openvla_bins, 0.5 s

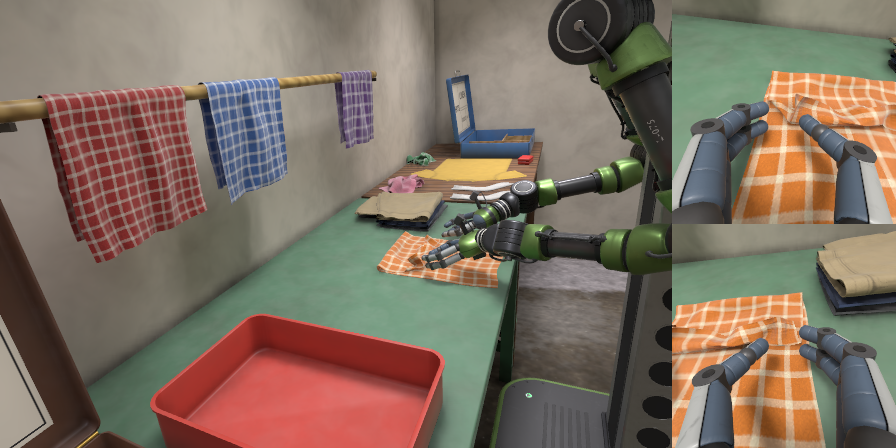R 347 21 1270, -77 34 54, 44 -34 83, 33, tips 0 -26 146, 12 25 147, -12 24 147. L 255 88 1102, -76 34 55, 44 -34 83, 33, tips 0 26 145, 12 -25 146, -12 -25 147. Base. Camera 521, -10 -94 -33

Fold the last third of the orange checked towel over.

131 117 121 128 128 128 67 128 128 128 128 128 128 128 128 128 132 116 121 128 128 128 68 128 128 128 128 128 128 128 128 128 128 128 128
